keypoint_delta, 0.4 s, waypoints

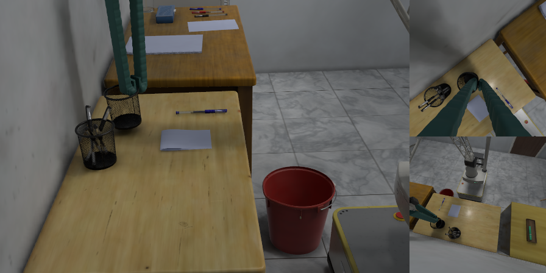R -213 515 1229, 0 100 0, 70 0 71, 5. Camera 637, -2 49 87, 100 4 0

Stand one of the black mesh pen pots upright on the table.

R608477413500499498494499492
